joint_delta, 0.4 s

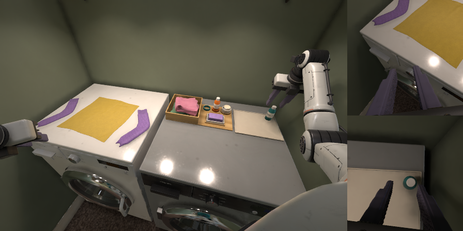R joints 36 51 26 64 19 -99 4, 433 -741 115, 25 -26 -93, -73 -68 -1, 47. L joints 96 48 -99 108 -127 66 -110, 613 214 167, 67 0 -74, 1 -100 0, 32. Torso joints 394. Head -27 40. Camera 145 -39 523, 68 -35 -64, -46 -89 0

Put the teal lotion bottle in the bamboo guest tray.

R492507508497500504496500 L500499500500500501501500 E501499
